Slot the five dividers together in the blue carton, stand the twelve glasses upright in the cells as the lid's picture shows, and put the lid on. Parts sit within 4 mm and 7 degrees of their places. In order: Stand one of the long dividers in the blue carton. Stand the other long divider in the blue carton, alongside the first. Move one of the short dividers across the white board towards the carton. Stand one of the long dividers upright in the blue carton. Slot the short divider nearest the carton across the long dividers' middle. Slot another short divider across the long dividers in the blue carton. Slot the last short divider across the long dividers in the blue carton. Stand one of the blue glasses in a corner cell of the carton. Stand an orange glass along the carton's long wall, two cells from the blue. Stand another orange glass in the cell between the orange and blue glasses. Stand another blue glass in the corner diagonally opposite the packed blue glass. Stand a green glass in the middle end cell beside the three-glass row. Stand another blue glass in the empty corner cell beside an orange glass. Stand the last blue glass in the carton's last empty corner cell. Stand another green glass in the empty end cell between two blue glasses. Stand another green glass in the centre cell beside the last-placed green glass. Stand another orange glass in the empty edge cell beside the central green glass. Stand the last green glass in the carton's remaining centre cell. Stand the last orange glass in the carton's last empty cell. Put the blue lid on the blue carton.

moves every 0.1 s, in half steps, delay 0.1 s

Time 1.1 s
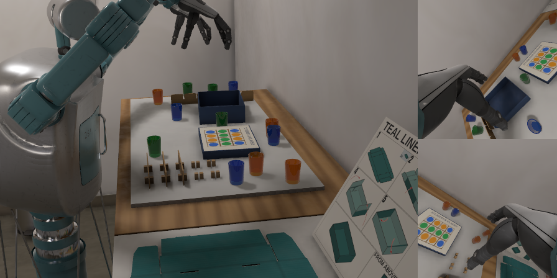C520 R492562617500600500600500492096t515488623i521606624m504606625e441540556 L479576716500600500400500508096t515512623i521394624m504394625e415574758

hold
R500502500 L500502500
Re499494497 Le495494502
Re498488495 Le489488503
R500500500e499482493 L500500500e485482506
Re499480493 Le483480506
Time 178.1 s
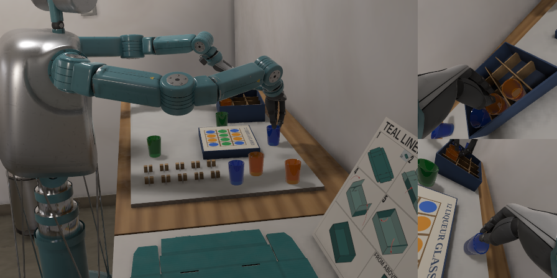C520 R544632650500600500547500588000t515539625i521553626m504553626e473590595 L513631734495600499400495496004t515463624i521444625m504444625e422586756

Rt502512495i500493497m500498498 Lt501500500
Rt502514495i499492497m500496498 Li500499500m500498500
R500490500t501508497i499494498m500497499e502488497 L500492500
R500472500 L500476500t500501500i500499500
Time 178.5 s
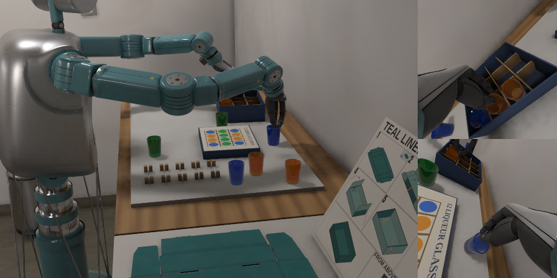C520 R544632650500600500547500588000t515541624i521553625m504553625e473589595 L513631734495600499400495496005t515463624i521443625m504443625e422586756

R496448500500494500500 L497464501t500504500i500496500m500496500
R490428501499488502500 L496462503i500496500
R486422501499480502500 L483474514501500498500
R481430501499474502500t501510497i500493498 L461492529501500494500t500502500e464502565
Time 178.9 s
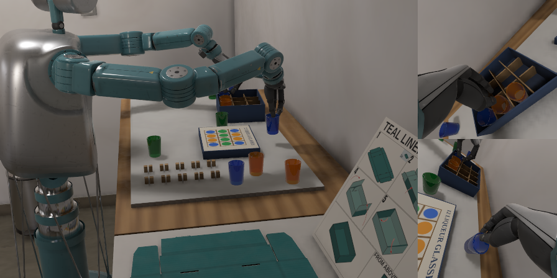C520 R543619650499600499539501592000t515540624i521553625m504553625e474583596 L511624735495600499400495496012t515467624i521440625m504439625e421583759

R478454502497472501500t502511496i500492497 L447506537502500492500
R480482503497476501500t502512495m501497498 L453510531501500494500
R488500500499484502500 L471508518
R495508497500492500500t502512496i499492497 L489502508
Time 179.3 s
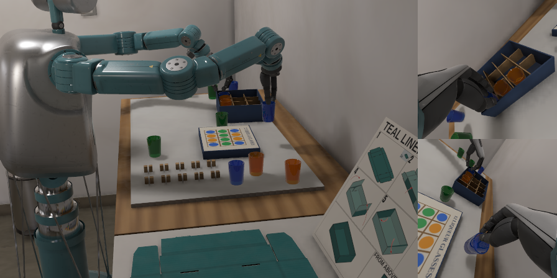C520 R539613650499600498524502597000t515540624i522552625m504553625e474580598 L503625741500600500400500496013t515468624i521439625m504439625e414585770

R498506499500496500500 L496500503500500500500
hold
hold
hold
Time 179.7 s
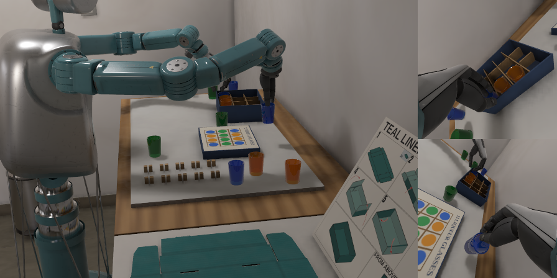C520 R539614650499600498522502598000t515540624i522553626m505553625e474581598 L502625742500600500400500496013t515468624i521439625m504439625e412586772

L501500498
hold
hold
B501502504
B504508518
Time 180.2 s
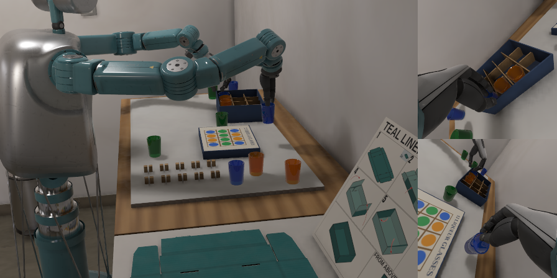C520 R539614650499600498521502598000t515540624i522553626m505553625e475581599 L502625742500600500400500495013t515468624i521439625m504439625e412586772

B507517536
B509525551
Rt502510496i499493497m500497499 B511529558
R497498501t501508497i499494497m500498499 B511528558
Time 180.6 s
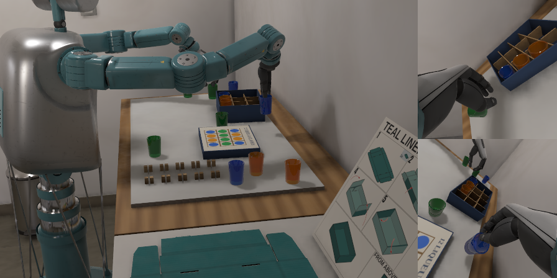C520 R538614686499600498507502600000t515540624i522553626m505553625e482581626 L489625772500600500402500481013t515468624i521439625m504439625e395586789

Ri499494498 B509524551
B507517537
B504509518
hold
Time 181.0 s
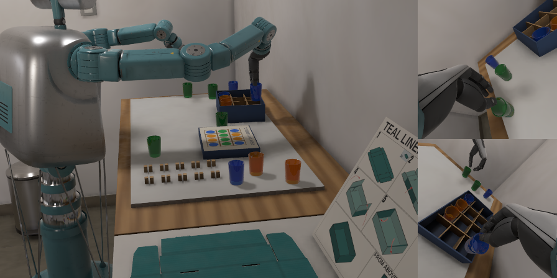C520 R533614716500600497496503600000t515540624i521553626m505553625e485581649 L474625795500600500405500470014t515468624i521439625m504439625e380586801

Rt502510497
Rt502511496i499493497m500497499
Rt502512496i499492497
Ri499492496
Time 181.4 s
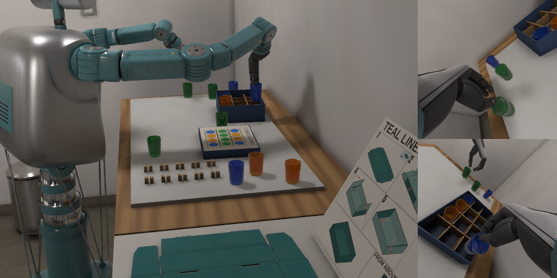C520 R534614714500600498496502600000t515540624i521553626m505553625e485581648 L475625794500600500404500471014t515468624i521439625m504439625e380586801

hold
hold
Ri499492497
hold
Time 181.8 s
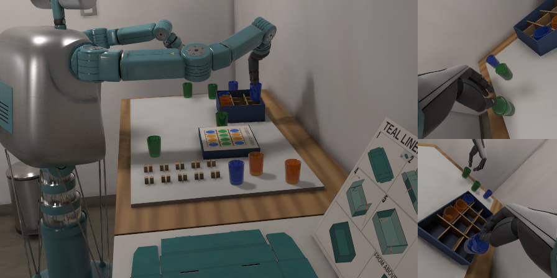C520 R534614714500600498496502600000t515540624i521553625m505553625e485581648 L475625794500600500404500470014t515468624i521439625m504439625e380586801

hold
R501520498497500498500 L500508500
R503544499494500499500 L500516500
R503566499 L500520500
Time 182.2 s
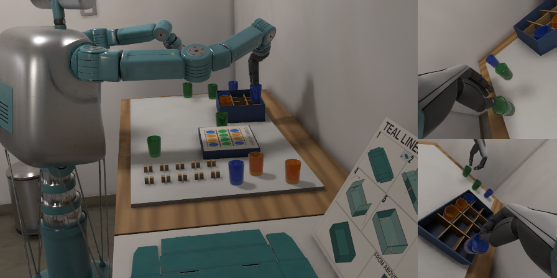C520 R534617714500600496496504600000t515541624i521553625m505553625e485581648 L475626794500600500404500470014t515468624i521439625m504439625e380586801

R500572500 L500518500
R498560499t502508497i500494498m500498499 L498516499
R500540500t501506498i500495498 L498516499t500498500i500503500m500502500
R500520500t500502500i500498500m500499500 L500516500t500496500i500505500m500505500
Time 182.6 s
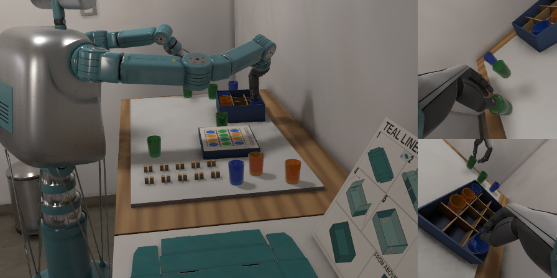C520 R534630714500600495496505600000t515540624i522553626m504553625e484589647 L475630794500600500404500470013t515467624i521439625m504439625e380589801

R500508500t500499500i499500500m500501500 L500514500i500505500
R500502500i499502500m500502500 L501508498t500496500i500506500m500505500
R500502500t500499500m500502500 Lt500496500i500506500m500505500
Rt500498500i500503500m500503500 Li500506500m500505500
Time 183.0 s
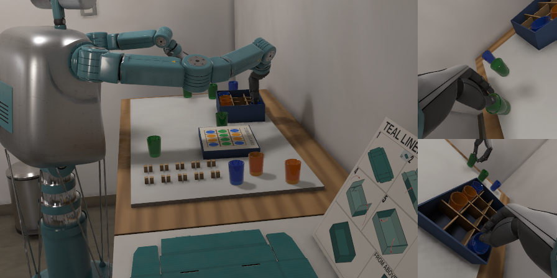C520 R534631714500600495496505600001t515538624i521554626m504554625e484589647 L475632794500600500404500470004t515463624i521445626m504444625e380590800

Ri500503500 Lt500496500m500505500
Ri500502500 Lt500499500i500503499m500501500
R500488500t500496500i500504500m500504500 L500488500t501494498i499506498m500501499
R500470500t500496500i500504500m500504500 L500466500t501489496i499508497m501502498
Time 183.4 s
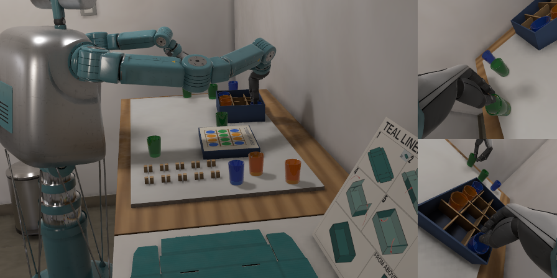C520 R534632714500600495496505600005t515537624i521557626m504557625e484589647 L475632794500600500404500470000t515462625i521448626m504448626e380590800

R501456494500502500500m500504500 L498438508t501487495i499509496m501503498
R503452483500506500500t500498500 L495416520t501486495i499510496m501504498
R508464461502512501500 L491414545
R515480437503522499500e499494433 L486432570499500502500
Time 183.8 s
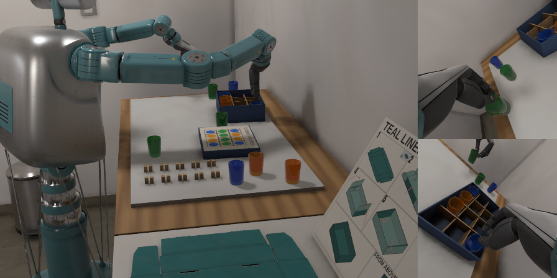C520 R535622710500600496501504600013t515533624i521561626m504561625e485585644 L474617798500600500404500470000t515461624i521449626m505448625e380582801

R519496417503528499500e493500414 L483460589
R520500406503532499500e487502408 L481490595
R522504400504534500500e482504410 L484510583
R520504399504534500500 L488516558
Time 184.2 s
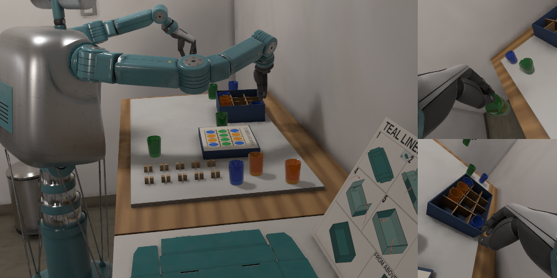C520 R539622692500600498523502597013t515533624i521561626m504561625e482586625 L470613817499600499404499470000t515461624i521449626m505448625e377580803

R519508401503532499500 L494510531502500501500
R519514408503530499500 L498504512
R516516426502524501500
R511514451500516500500
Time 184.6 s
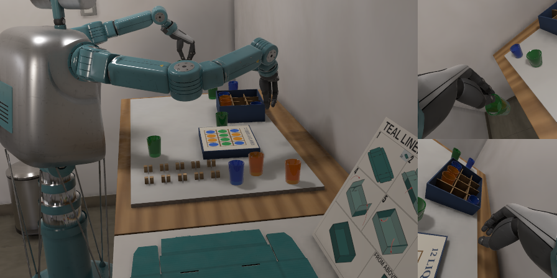C520 R543624673500600500543500590013t515533624i521561626m504561625e477586611 L469614821499600500404499471000t515461624i521449626m505448625e377580803

R506508473500510500500
R501504489
hold
Lt503487495
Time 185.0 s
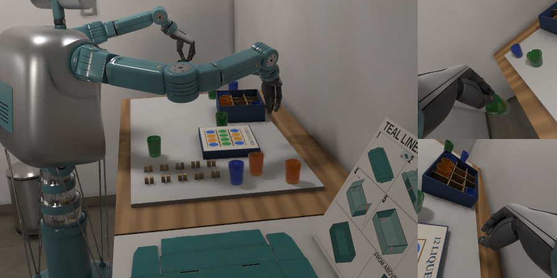C520 R544625669500600500547500588013t515533624i521561626m504561625e475586609 L469614821499600500404499470000t515461624i521449626m505448625e377580803

hold
B500500499
B500500492
B500500480
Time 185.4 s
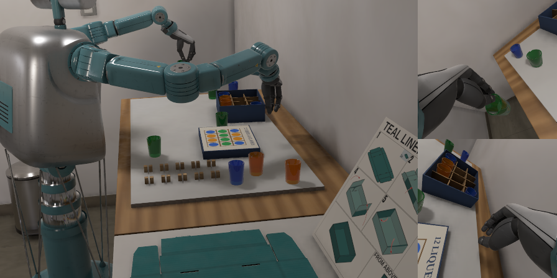C520 R543625668500600500548500588013t515533624i521561626m504561625e475586608 L471614820499600500404499471000t515460624i521449626m505448625e378580803

B500500465
B500500452
B500500441
B500500433
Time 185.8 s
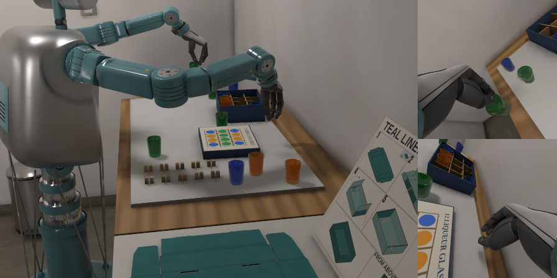C520 R541625647500600500557500582013t515533624i521561626m504561625e468586597 L486614806499600500402499482000t515460624i521449626m505448625e389580801

B500500429
B500500428
B500500430
B500500435
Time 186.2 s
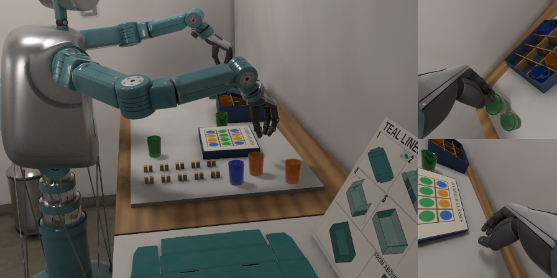C520 R528625604500600500575500566013t515533624i521561626m504561625e442586571 L512614772499600501400499506000t515460624i521449626m505448625e420580788

B500500444
B500500455
B500500468
B500501482
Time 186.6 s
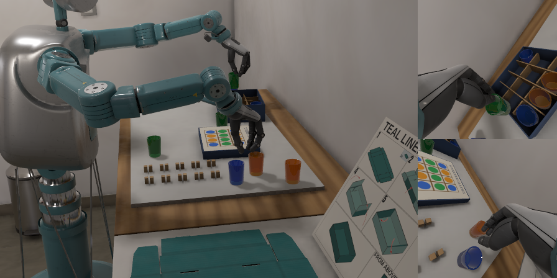C520 R516625582500600501584500555013t515533624i521561626m504561625e428586562 L523614750499600501402499520000t516460624i521448626m505448625e432580780

hold
hold
hold
hold
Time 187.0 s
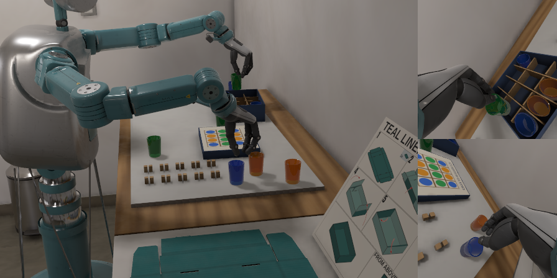C520 R514625579500600500585500553013t515533624i521561626m504561625e424586560 L524614747499600501402499521000t516460624i521448626m505448625e435580778

hold
hold
R499508497 L504520497498500503500
R498516495 L507544495495502504500
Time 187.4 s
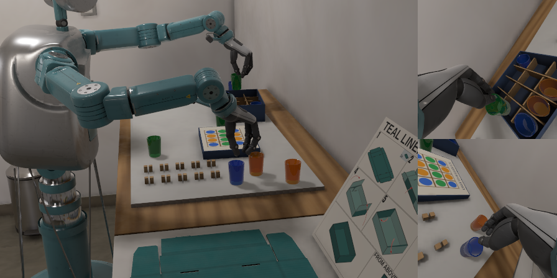C520 R514626579500600500585500553013t515533624i521561626m504561625e424586560 L524615747498600500402498521000t516460624i521448626m505448625e435581777

R498520495 L507566495495502504500
R499518497 L503572499
R499516497 L499560502
R501514498t500503500i500496500m500498500 L499538502t502491497i500508497m500502499
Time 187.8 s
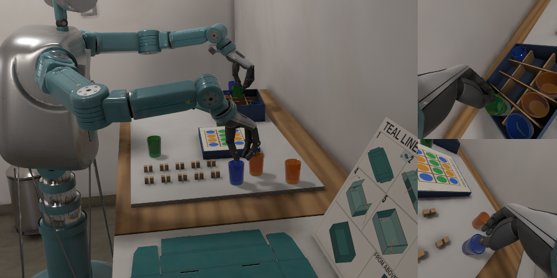C520 R514629578500600500585500553013t515533624i521561626m504561625e424587560 L525628747496600498403497522000t516460624i521448626m505448625e436586776

R500514500t500505500i500494500m500495500 L500518500t501497499i500503499m500501500
R500514500t500505500i500494500 L500508500t500501500i500499500m500499500
Rt500505500i500493500m500495500 Lt500501500i499498500
R500504500t500505500i500494500m500495500 Lt500501500i499498500m500498500
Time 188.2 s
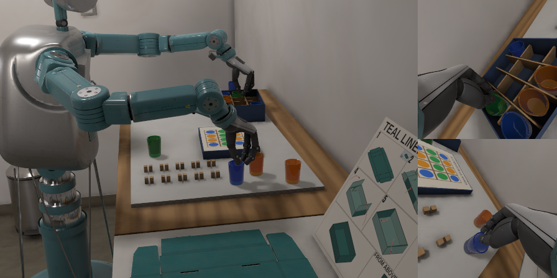C520 R514632578500600500585500553004t515537624i521556626m504557625e424588560 L525631747497600498403497522000t516462624i521447626m505447625e435589776

Rm500495500 Lt500502500i500498500m500497500
Rt500501500i500496499m499500500 Lt500503500i500497500m500497500
Rt501505498i500493498m500500499 Lt500502500i500498500
Rt502511495i499491496m500498498 Lt500499500
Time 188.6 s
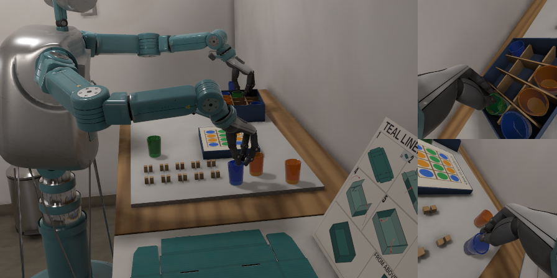C520 R514632578500600500585500553000t515539625i521552626m504554625e424588560 L525631747496600498403497522005t515465624i521444626m505444625e435589776

R500488500t502514495i499490496m500497498 L500490500t500502500i500494500m500495500
R500466500 L500470500t500503500
R500438509i499490496 L499456506
R499414522m501497499 L499452518500498500500
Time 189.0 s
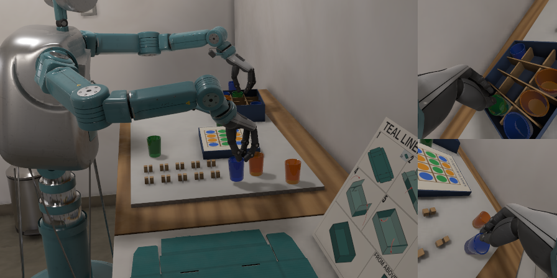C520 R514628578500600500585500553000t514540624i521552626m504554625e424587560 L525627747497600498403497522011t515466624i521439626m505440625e435588776

R499412547 L498466540501494498500
R500426573 L496482564501488498500
R499452596 L494498584501484498500e481492538
R500476607 L495502596501484498500
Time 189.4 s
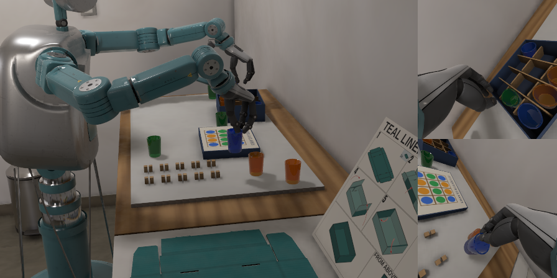C520 R513612590500600500585500553000t514540624i521552626m505554625e427584561 L525622757498600498401498516013t515467624i521438626m505439625e434585780

R500494610e528498520 L495500603501484498500
R499502612502500501500e532498525 L495504603501484498500
R499500612 L496508598502484497500
R499500612 L494514593504484497500
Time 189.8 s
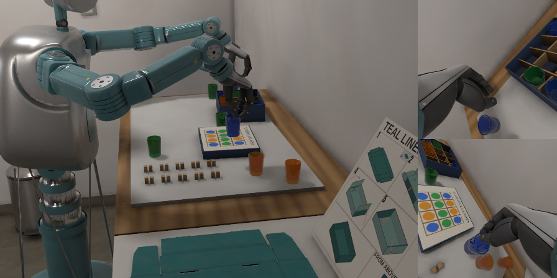C520 R513610616499600501585500553000t514540624i521552626m505554625e435583567 L523622780500600499400500503013t515467624i521438626m505439625e428584788

R500500610 L497516576503486499500
R500500610 L497514551
R499500612 L499510527500496500500
R499500612
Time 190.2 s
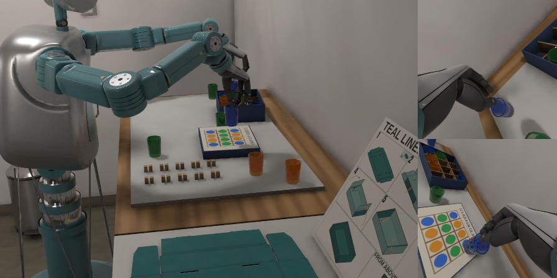C520 R513610636499600501585500553000t514540624i521552626m505554625e442584574 L523625792500600500400500497013t515467624i521438626m505439625e427585789

R499500612e545492564
R500500610
R499498609
R498500611
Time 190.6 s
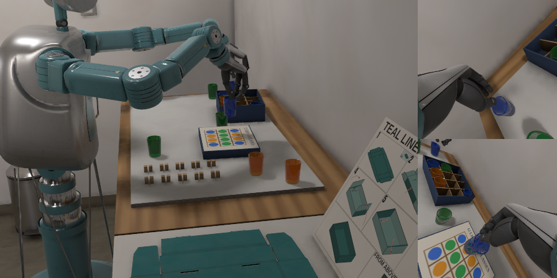C520 R513610660499600501585500553000t514540624i521552626m505554625e451583588 L523625792500600500400500496013t515467624i521438626m505439625e427585790

R499500612
R499500612t503513495m500496498
R500500610e522486592
R500502610e516486594
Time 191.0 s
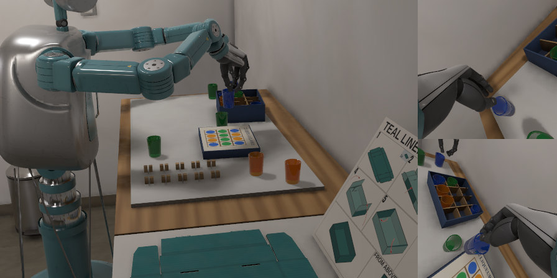C520 R513610686499600501585501553000t515540624i521552626m505553625e459581611 L523625792500600500400500496013t515467624i521438626m505439625e427585789

R500506607e509492594
R499514605502500501500e504494596
R498514586e497496579
R497514558
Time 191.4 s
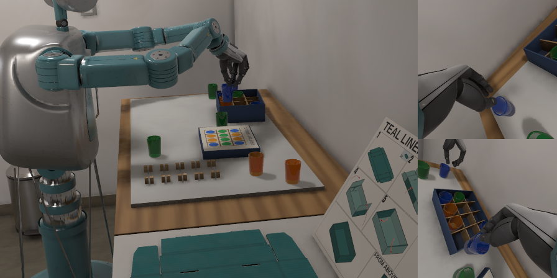C520 R513612706498600501585501553000t515540624i521552626m505553625e460580626 L523625792500600500400500496013t515467624i521438626m505439625e427585790

R500510530
R501506510
hold
R500500500
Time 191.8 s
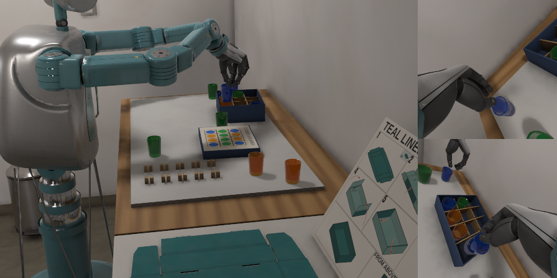C520 R513614711499600501585501553000t515540624i521552626m505553625e460580634 L523625792500600500400500496013t515467624i521438626m505439625e427585789

hold
R500502500 L500502500
R499520502497500501500 L500508500
R499542502496500503500 L500514500
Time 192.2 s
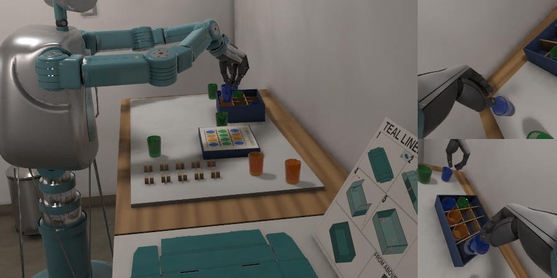C520 R513615711498600501585501553000t515540624i521552626m505553625e460581634 L523626792500600500400500496013t515467624i521438626m505439625e427585789

R499564502 L500518500
R500572500 L500520500
R501560498 L500518500
R501540498t503510497i499493497m500498499 L499516502t500498500i500505499m499502500
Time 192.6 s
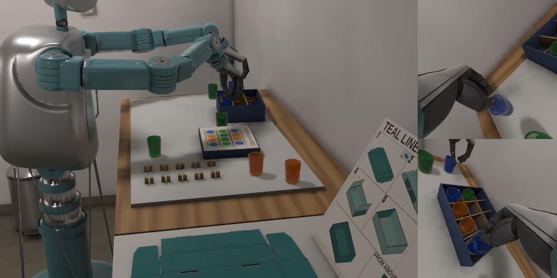C520 R512629712497600500585502553000t515540624i521552626m505553625e459588634 L523630792500600500400500496013t515467624i521438626m505439625e427587789

R500520500t501503499i500497499m500499500 L500514500t500496500i500507499m499504500
R500508500t500499500i500501500m500501500 L500512500m500504500
R500502500t500499500i500501500m500502500 L500508500t500496500i500505500m500505500
Rt500498500i500502500m500502500 Lt500496500i500504500m500505500
